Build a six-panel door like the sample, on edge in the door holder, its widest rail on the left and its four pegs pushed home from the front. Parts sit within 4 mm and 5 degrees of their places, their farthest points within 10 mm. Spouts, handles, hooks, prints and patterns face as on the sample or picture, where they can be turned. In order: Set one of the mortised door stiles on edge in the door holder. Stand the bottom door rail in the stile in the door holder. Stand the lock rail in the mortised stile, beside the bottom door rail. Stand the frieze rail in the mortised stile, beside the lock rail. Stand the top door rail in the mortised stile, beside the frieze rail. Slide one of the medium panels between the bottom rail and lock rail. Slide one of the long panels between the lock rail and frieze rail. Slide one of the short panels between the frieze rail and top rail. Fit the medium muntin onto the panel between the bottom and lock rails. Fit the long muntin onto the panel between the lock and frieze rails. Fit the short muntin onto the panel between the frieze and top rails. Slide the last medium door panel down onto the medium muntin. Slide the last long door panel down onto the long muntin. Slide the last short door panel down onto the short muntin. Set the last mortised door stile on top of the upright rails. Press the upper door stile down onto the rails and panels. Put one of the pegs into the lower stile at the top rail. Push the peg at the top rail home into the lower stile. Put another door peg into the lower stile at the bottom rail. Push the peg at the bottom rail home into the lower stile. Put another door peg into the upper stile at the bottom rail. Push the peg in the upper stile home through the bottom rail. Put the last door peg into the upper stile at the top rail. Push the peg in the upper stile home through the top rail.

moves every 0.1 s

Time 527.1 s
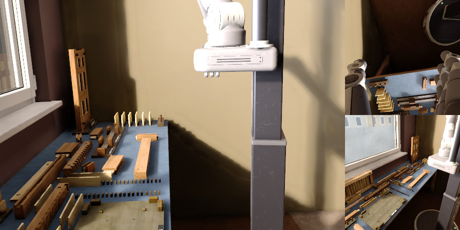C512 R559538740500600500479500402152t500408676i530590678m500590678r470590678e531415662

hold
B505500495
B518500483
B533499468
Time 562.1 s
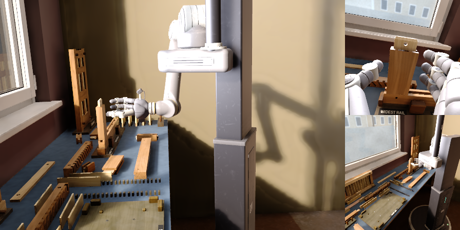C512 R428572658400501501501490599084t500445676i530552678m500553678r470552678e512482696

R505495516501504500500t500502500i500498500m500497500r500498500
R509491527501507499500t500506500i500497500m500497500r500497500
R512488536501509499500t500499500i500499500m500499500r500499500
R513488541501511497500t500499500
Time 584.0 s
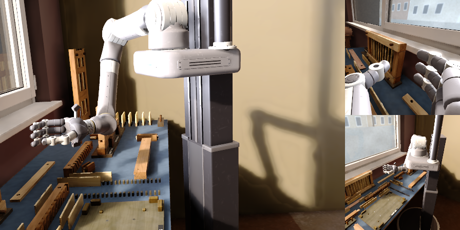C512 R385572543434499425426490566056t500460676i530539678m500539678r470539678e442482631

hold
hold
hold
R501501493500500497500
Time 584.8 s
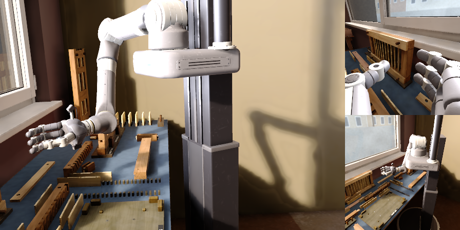C512 R387574530432509427427504568056t500460676i530539678m500539678r470539678e439482629

R507505458497502483500
R508505457497503482500
R508505457497504482500
R507505458497504483500e483508484
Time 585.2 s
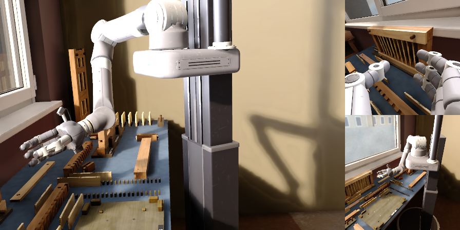C512 R391577511433525430435527571056t500460676i530539678m500539678r470539678e433484624

R507505459498504483500e482508482
R507506460498505483500e482510481
R507505461498505483500e483512479
R507505462498506483500e482512477
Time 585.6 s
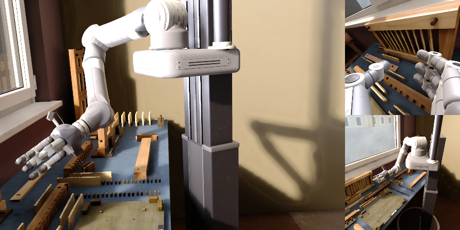C512 R394580493436540434450544575056t500460676i530539678m500539678r470539678e425489615

R507505463498507484500e482514475
R507506464498507484500e483514475
R507505465498507484500e483512473
R507505466498508484500
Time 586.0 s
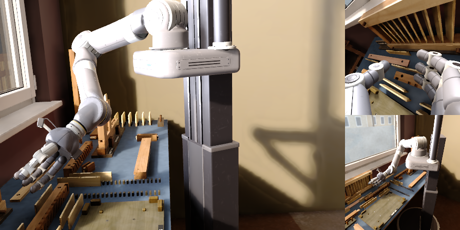C512 R398582477441554440471556578056t500460676i530539678m500539678r470539678e418495603

R506506467499508484500
R506506467499508484500
R506506467499509485500
R507506468499510485500
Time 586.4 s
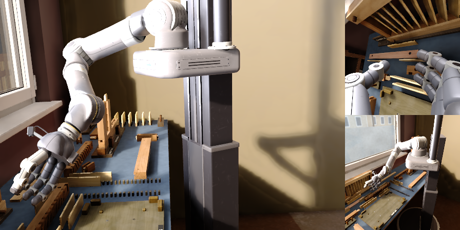C512 R401586462448567446496561579056t500460676i530539678m500539678r470539678e412502589

R507506469500510485500
R507506469500510485500e485498457
R507505469500511486500e484493454
R506505469501511487500
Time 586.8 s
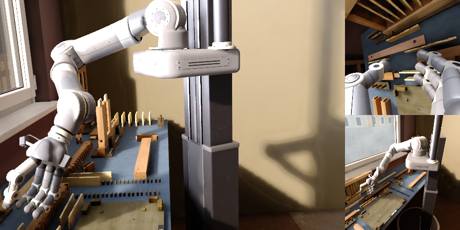C512 R405589448456578455523558578056t500460676i530539678m500539678r470539678e407504571

R507506470501511487500
R507505471501512487500
R506505471501513487500
R506506472502513488500e501507464
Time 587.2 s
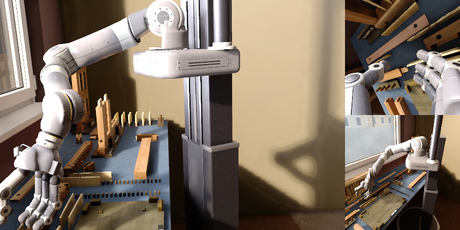C512 R409591435465587465549549572056t500460676i530539678m500539678r470539678e406507554

R506506473502512488500e503507464
R506506474502513488500e504506465
R505506475502513489500
R506506475503513489500
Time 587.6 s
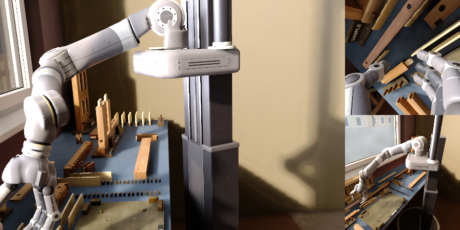C512 R412595424475594475570535562056t500460676i530539678m500539678r470539678e408509538

R506505476503513489500
R506505477503514490500e508501466
R506506478504514491500e511503466
R506506479504514491500
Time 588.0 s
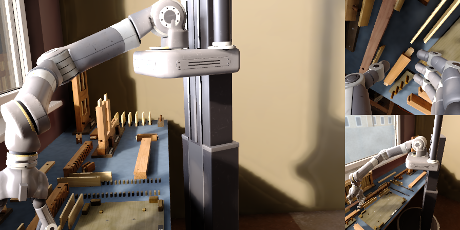C512 R415597414486598486587519546056t500460676i530539678m500539678r470539678e413509522

R505506480505514491500
R505506481505514491500
R506506482505514491500
R505506484505513492500
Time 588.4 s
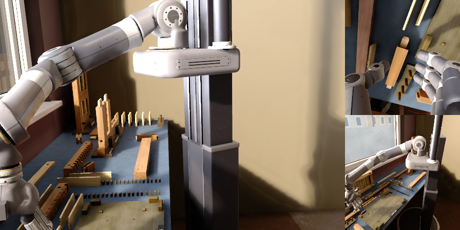C512 R418600406498600496596502527056t500460676i530539678m500539678r470539678e419508506

R505505486504511494500
R504503490503508495500
R502502495502505497500
R501501498500503499500
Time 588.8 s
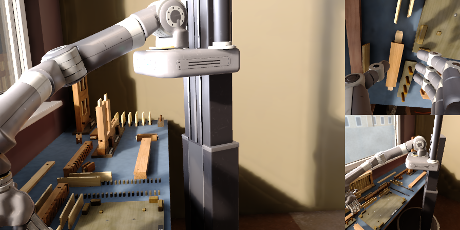C512 R420602402505600501599495516056t500460676i530539678m500539678r470539678e425508497

hold
R499500500500500500500
hold
hold
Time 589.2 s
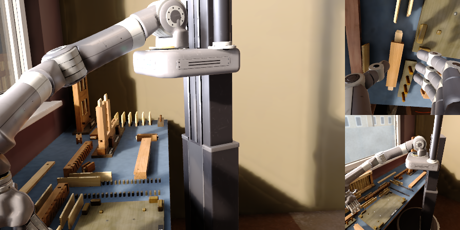C512 R420602402505600501599495515056t500460676i530539678m500539678r470539678e426508497

R495502505t500504500i500496500m500496500r500496500e498505506
R491505511500501501500t500505500i500495500m500495500r500495500
R490510513i500495500m500495500r500495500
R490515511500501500500t500505500i500495500m500495500r500495500
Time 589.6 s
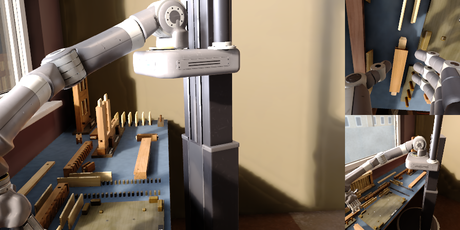C512 R416605406504600501599496514048t500464676i530534678m500534678r470534678e424510500

R495522506t500503500i500498500m500499500r500499500
R499525502t500510498i500495499m500495499r500495499
R500523500t500503500i500498500m500498500r500498500e507504493
R500519500t500509498i500494499m500494499r500494499e505501494
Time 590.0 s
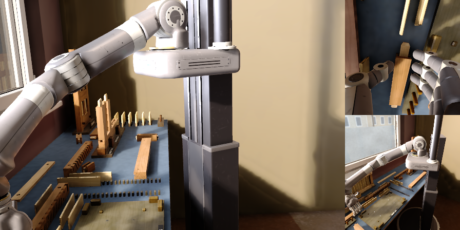C512 R415616407505600501599495514038t500470675i530530678m500531678r470530678e427513499

R499514500t500497501i500501501m500500501r500500501e504501495
R500512501e504501497
R499506501t500495501i500503500
Ri500501500r500501500
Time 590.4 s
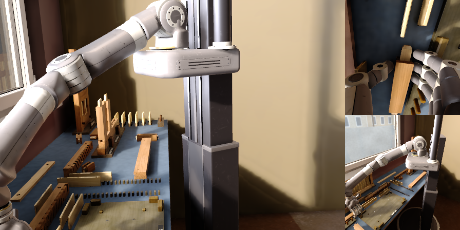C512 R415620407505600501599495514040t500468676i530531678m500531678r470530678e428514497

R501500499
R501500499
Rt500504500i500496500m500495500r500495500
Rt500512500i500488500m500487500r500488500
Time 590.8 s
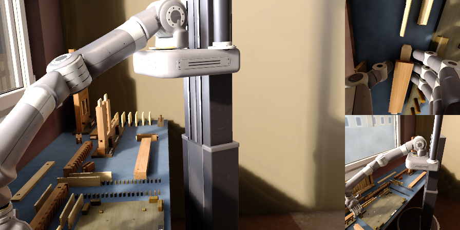C512 R415620407504600501599496514037t500468676i530529678m500529679r470528678e429514497

Ri500488500r500488500
Rt500510500i500495500m500494499r500494500
Rt500502499r500498499
Rt500510496i500495498m500492497r500494498
Rt500519492i500490496m500486495r500489496
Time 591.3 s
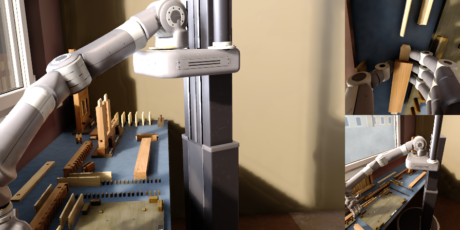C512 R415620407504600501599496514029t500472676i530522678m500525679r470522679e429513497

Rt500526489i500486495m500483494r500486495
Rt500525490
Ri500488496
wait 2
R500491500
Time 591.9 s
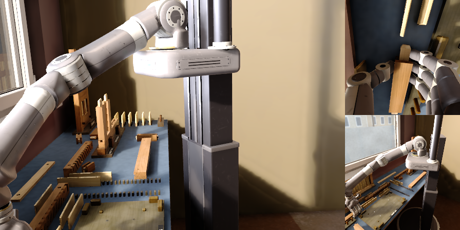C512 R415620407505600501599495514028t500474676i530521678m500524679r470522678e429514497

R500481500
R499469501499500501500
R498462503499498502500
R495467508497493505500
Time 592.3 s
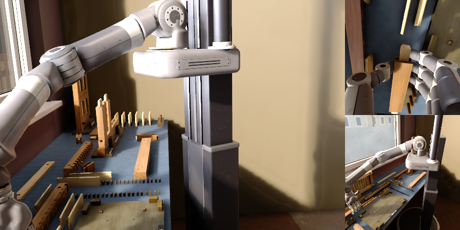C512 R415607407502600500599498515028t500474676i530521678m500524679r470522678e422507501

R492479513495489508500e479491530
R487487514494489511500e482495531
R483490512494490513500e485494530
R482491510493491513500
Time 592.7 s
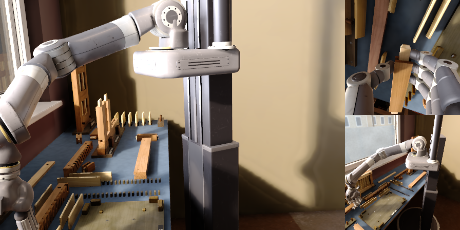C512 R409600413487599490594516530028t500474676i530521678m500524679r470522678e413503514

R482491510493491513500
R483489509493491513500
R484487507493491513500e492498524
R486485504493491514500
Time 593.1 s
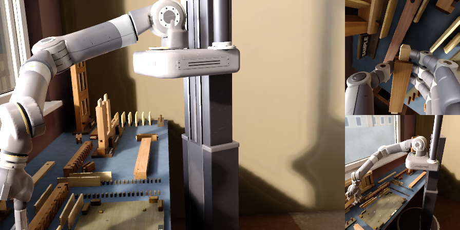C512 R401595416470592476584538540028t500474676i530521678m500524679r470522678e408501526

R488484503493491514500
R488481502492491514500
R489481502492491513500
R490480502492491513500e497502523
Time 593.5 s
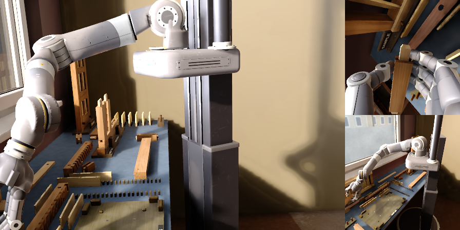C512 R395587416456581460567559545028t500474676i530521678m500524679r470522678e406499535

R491480502492491514500
R494479502492492514500
R496478502492492514500
R498478504493491514500
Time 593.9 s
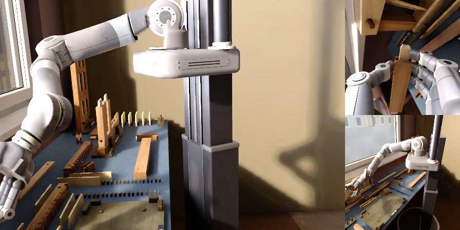C512 R392577416447564444547576544028t500474676i530521678m500524679r470522678e404500545

R499478504493491514500
R502477505493491514500
R505476505494490514500
R507476505494490514500
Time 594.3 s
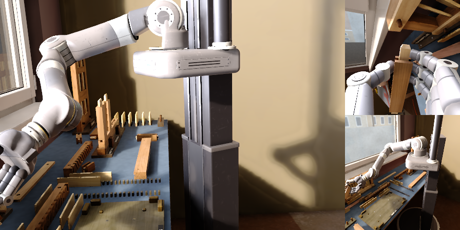C512 R393567418445546431523588541028t500474676i530521678m500524679r470522678e404499554

R508476506493491514500
R510476507494491514500
R510476507494491514500
R511477507495491514500
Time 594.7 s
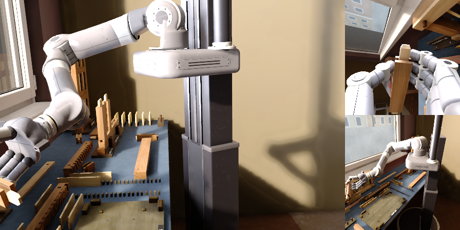C512 R397555421447527420498594534028t500474676i530521678m500524679r470522678e404498563

R512478508495491515500
R513480510496491515500
R513482511496491515500
R515483512497491515500
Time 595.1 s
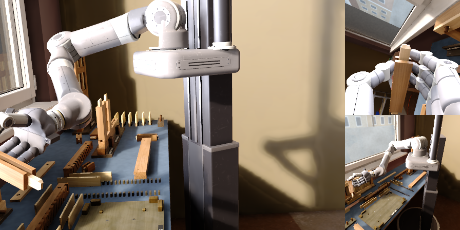C512 R402546425455510411472593525028t500474676i530521678m500524679r470522678e405496571

R517485513497491516500e500487512
R518486514497492516500e500487511
R519487514498492516500e501489511
R519488516499492516500m500484495r500486495e502489511
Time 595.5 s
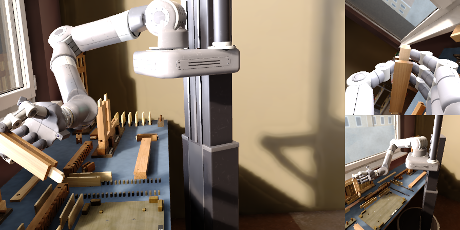C512 R411539432466497406447583517028t500474676i530521678m500524679r470522678e405490576

R520491517499493516500e500485509
R520492518500493517500e500483507
R519494518501494517500e500483506
R518496519501495516500
